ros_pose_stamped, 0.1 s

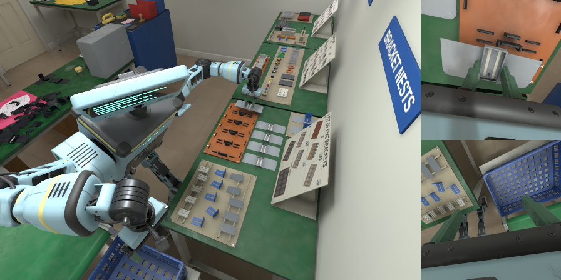R 469 -312 311, 0 0 -100, 0 -100 0, 110. L 321 657 62, -5 -1 -100, -99 -16 5, 36. Base. Camera 729 -398 923, -39 56 -73, 84 54 -3
right_pose: {position: {x: 0.4687, y: -0.3121, z: 0.3108}, orientation: {x: -1.000, y: 0.000, z: 0.000, w: 0.000}}
right_gripper: {position: 0.1100}
left_pose: {position: {x: 0.3207, y: 0.6569, z: 0.0618}, orientation: {x: 0.762, y: -0.647, z: -0.018, w: 0.020}}
left_gripper: {position: 0.0362}
base: {forward: 0.0000, left: 0.0000, turn_left: 0.000}

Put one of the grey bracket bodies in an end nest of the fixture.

right_pose: {position: {x: 0.4692, y: -0.3119, z: 0.3108}, orientation: {x: -1.000, y: 0.000, z: 0.000, w: 0.000}}
left_pose: {position: {x: 0.2946, y: 0.6498, z: 0.0510}, orientation: {x: 0.765, y: -0.644, z: 0.001, w: 0.002}}
left_gripper: {position: 0.0311}
base: {forward: 0.0001, left: 0.0000, turn_left: 0.000}
